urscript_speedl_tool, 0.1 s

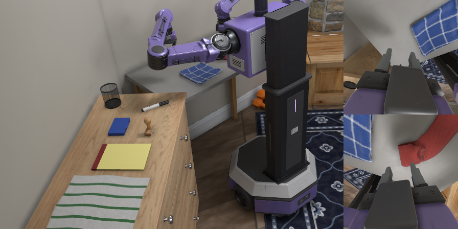R 185 912 1961, 0 100 0, 29 0 96, 52. L -132 862 1795, -1 100 0, 100 1 -5, 49. Base. Camera 1093, -8 57 82, 99 14 0

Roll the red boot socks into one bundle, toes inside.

speedl(in_tool([0.006, 0.014, 0.117, -0.16, 0.02, -0.01]), a=5) # right
rq_move(115) # right
speedl(in_tool([0.000, 0.000, 0.000, 0.00, 0.00, 0.00]), a=5) # left
rq_move(121) # left
set_base([0.000, 0.000, 0.00])
